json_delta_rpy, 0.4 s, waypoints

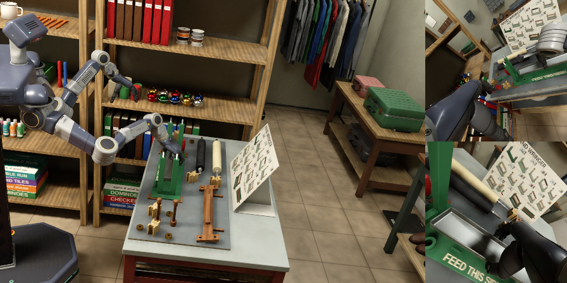R 658 -234 80, -6 2 -100, 91 -41 -6, 51, tips 15 15 124, 24 80 125, 6 81 125, -10 40 61, -21 39 55. L 484 15 300, 0 0 -100, -100 0 0, 96, tips 15 12 123, 21 -106 124, 4 -106 125, -13 -107 122, -28 -104 102. Base. Camera 11 -1828 1114, 42 78 -46, 90 -40 14

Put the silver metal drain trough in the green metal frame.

{"right": {"position": {"x": 0.7, "y": 1.0, "z": -9.2}, "rotation": {"roll": -1.1, "pitch": -3.1, "yaw": 0.1}, "grip": 0.38, "thumb": {"thumb_x": 2.0, "thumb_y": 23.5, "thumb_z": -4.9}, "index": {"index_x": -1.2, "index_y": -13.9, "index_z": -1.9}, "middle": {"middle_x": -0.3, "middle_y": -11.9, "middle_z": -2.8}, "ring": {"ring_x": 0.0, "ring_y": 1.0, "ring_z": -3.0}, "little": {"little_x": -0.3, "little_y": 1.0, "little_z": -2.6}}, "left": {"position": {"x": 0.1, "y": -0.1, "z": 0.0}, "rotation": {"roll": 0.0, "pitch": -0.1, "yaw": 0.0}}}
